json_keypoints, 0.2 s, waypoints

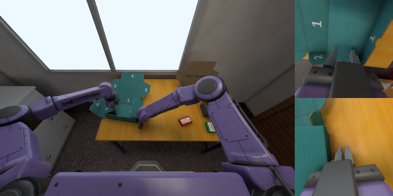R 502 11 789, 53 -3 -85, -13 -99 -4, 10. L 529 238 832, 10 -1 -100, -99 14 -10, 41. Base. Head 0 52. Camera 122 -1 1455, 62 0 -79, 0 -100 0
{"right": {"points": [438.5, 14.8, 890.6, 503.7, 25.8, 789.3, 499.8, -4.4, 788.0]}, "left": {"points": [517.4, 239.2, 951.0, 498.7, 242.2, 828.6, 559.1, 233.6, 834.5]}, "base": [0.0, 0.0, 0.000], "head": [0.002, 0.906]}

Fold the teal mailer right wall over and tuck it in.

{"right": {"points": [438.6, 18.2, 879.7, 505.5, 24.5, 779.1, 501.4, -5.7, 779.1]}, "left": {"points": [546.7, 257.5, 941.2, 538.4, 249.6, 821.3, 559.4, 246.3, 821.9]}, "base": [0.1, 0.0, 0.000]}
